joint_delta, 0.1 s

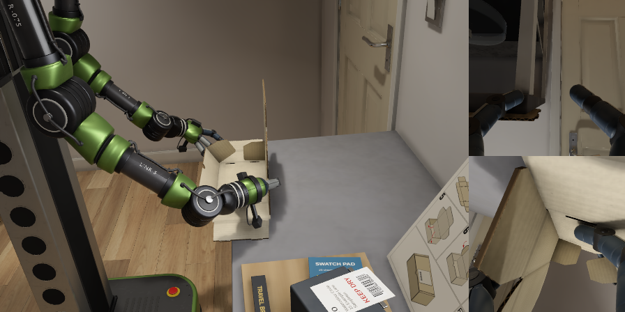R joints 10 -2 56 -63 50 -82, 492 -99 819, 33 81 -48, -90 14 -40, 65, tips 0 -21 147, 12 36 147, -12 87 140. L joints -6 -23 69 -101 -44 13, 379 269 757, 82 -4 -57, 9 100 5, 82, tips 0 32 145, 12 -103 128, -12 -31 147. Torso joints 763. Base. Camera 454 -1041 1423, -3 88 -47, 100 -2 -9

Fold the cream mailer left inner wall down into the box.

R497502482528511457501t500501499i500508501m500498501 L531465577466544470499t500500500i500500500m500500500 B500500500
